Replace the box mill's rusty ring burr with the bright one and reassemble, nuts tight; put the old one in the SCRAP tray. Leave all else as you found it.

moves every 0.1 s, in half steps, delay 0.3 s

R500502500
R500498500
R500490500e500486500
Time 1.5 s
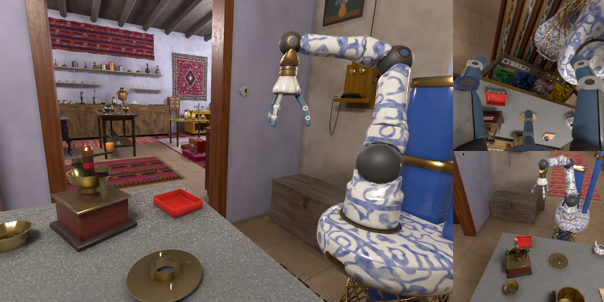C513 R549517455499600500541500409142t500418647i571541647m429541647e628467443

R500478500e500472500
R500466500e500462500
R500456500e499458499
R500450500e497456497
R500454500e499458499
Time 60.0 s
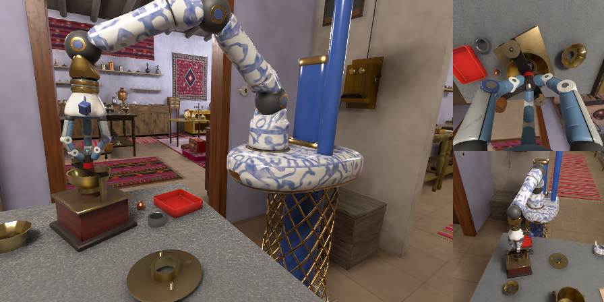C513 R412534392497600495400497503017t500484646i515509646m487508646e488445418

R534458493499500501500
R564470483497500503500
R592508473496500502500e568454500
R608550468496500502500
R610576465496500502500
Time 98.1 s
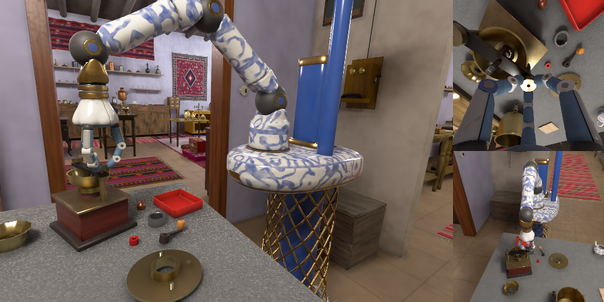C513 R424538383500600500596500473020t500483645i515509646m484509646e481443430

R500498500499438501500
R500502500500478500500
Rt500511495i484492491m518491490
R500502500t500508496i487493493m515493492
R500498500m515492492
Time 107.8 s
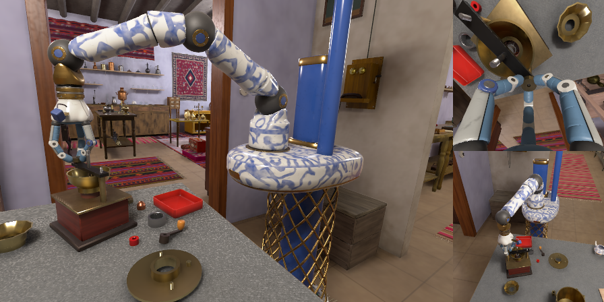C513 R400538401500600500400500506020t500482645i515509646m484509646e478457417

R503500503499388501500i481487488m520491489e496492516
R503500503499388499500
R503500503499388499500
R503500503497390500500
R503500503499390501500
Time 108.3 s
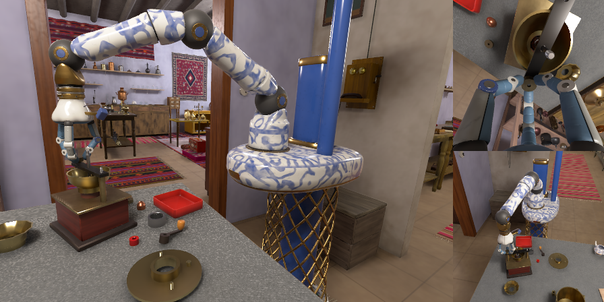C513 R400538402500600500445500416020t500483645i515510646m484509646e476455422

R501500501499388501500
R503500503499388501500
R502500504499390501500i481487488m521492489
R500500503500390500500e492500515
R500500503500390500500
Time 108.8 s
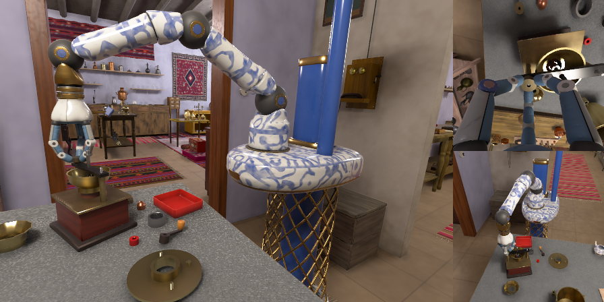C513 R400538402500600500545500411020t500482645i515509646m484509646e473454428

R500500503497388500500
R500500503497388500500
R500500503499396501500t500510496i485490492m516494492
R500500503499434501500t500503499i495496498m506498498
R500500503500474500500t500499500i501500500m499500500
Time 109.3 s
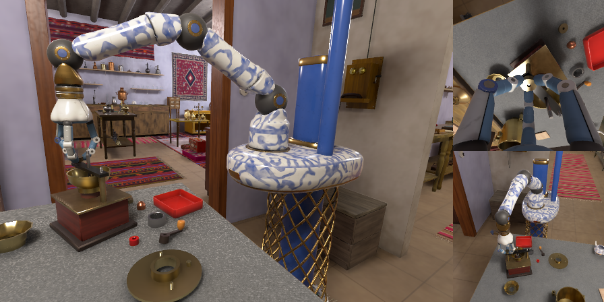C513 R400538401500600500600500495020t500482645i515509646m484509646e471454433

R500500503500494500500i501501500m499501500
Rt500499499i502501499m499501499
Rt500498499m499501499
Rt500495500i505502500m497503499
Rt500495501i505502501m497503500
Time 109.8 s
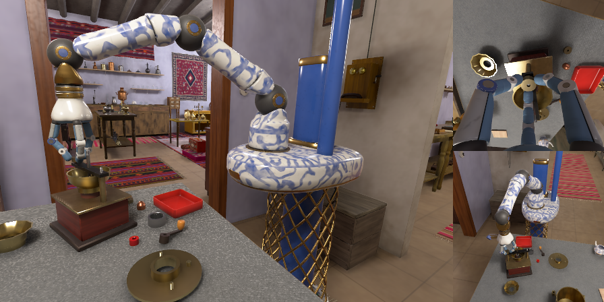C513 R399538402500600500597500525025t500480646i517510646m481510647e470454435

R500502500500514500500
R500502500501556499500m499500501
R501502499501594499500i501501500
R501504499501610499500e513498474
R500502500501614499500
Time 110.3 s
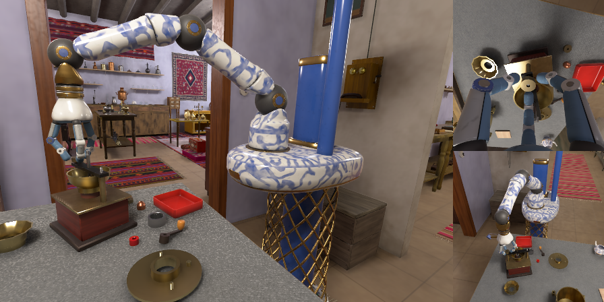C513 R399538402500600500600500507035t500475646i522512647m478513647e470454434

R500502500501614499500
R500502500504614498500
R500502500504612498500
R501502499501612499500
R501502501501614499500
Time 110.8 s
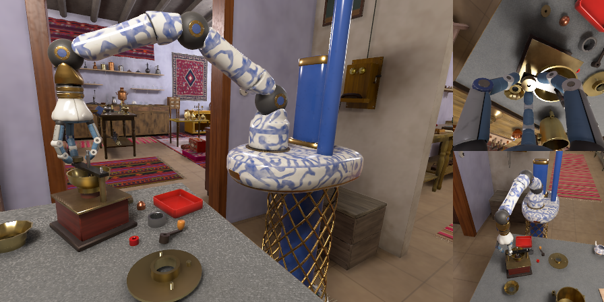C513 R400538402500600500555500416035t500475646i522513647m478513647e473454428

R500502503501614499500
R500502500501612499500
R500502500501612499500e510508474
R500502500503612500500
R501502499503612500500
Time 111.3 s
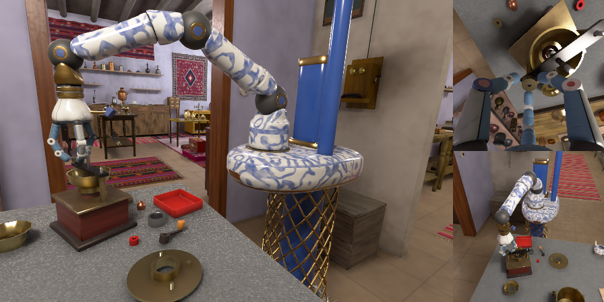C513 R400538402500600500453500411035t500475646i522513647m478513647e475455423

R500502500501612499500
R500502500501612499500
R500502500501612499500
R500504500501614499500
R499502501501612499500
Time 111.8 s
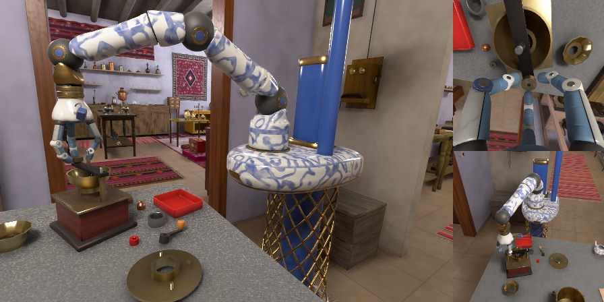C513 R400538402500600500400500498035t500475646i522513647m478513647e477457417

R500502500501612499500
R501502501501614499500e507512477
R501502501503614500500
R500502500503612500500
R500504500501612499500
